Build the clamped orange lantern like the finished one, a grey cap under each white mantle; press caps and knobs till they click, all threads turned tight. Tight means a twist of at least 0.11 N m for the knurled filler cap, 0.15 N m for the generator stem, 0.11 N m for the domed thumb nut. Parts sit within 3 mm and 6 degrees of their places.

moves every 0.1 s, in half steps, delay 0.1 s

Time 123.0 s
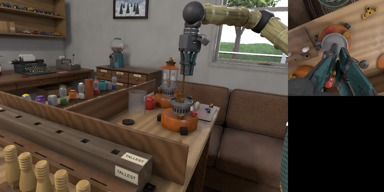C516 R547528453500600500405500468007e652465512

R485498499502612500500e494452466
R484498504502612500500e498450466
R487498505502614500500e498450464
R488498509502614500500e502450463
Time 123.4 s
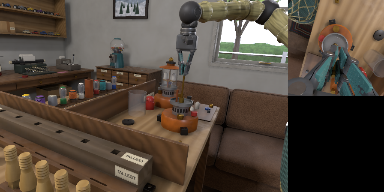C516 R544529453501600500412500548007e651455505

R490498511502614500500e503448460
R493498512502614500500e504448458
R497498513502614500500e506448455
R499498513502614500500e507448451
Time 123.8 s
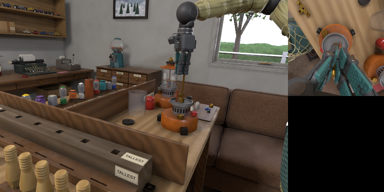C516 R542529455501600500479501598007e651444497

R503498512502614500500e508446449
R505498511502614500500e507444443
R507498511502614500500e508444439
R510498508502614500500e507444433
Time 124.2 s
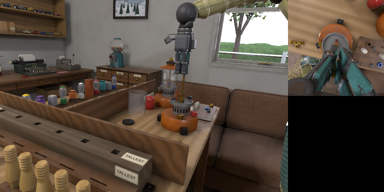C516 R543529458501600499560500580007e653433486

R512498506502614500500e505442425
R513498503501614498500e501442418
R512498499500614498500e497444410
R512498497502612500500e494446403
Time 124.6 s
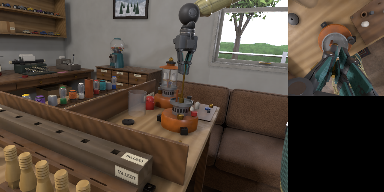C516 R546529460501600498600500508007e654421471

R511498493502614500500e487448394
R510498491501614498500e480452388
R507498488500614498500e475458383
R507498486500614500500e470464380
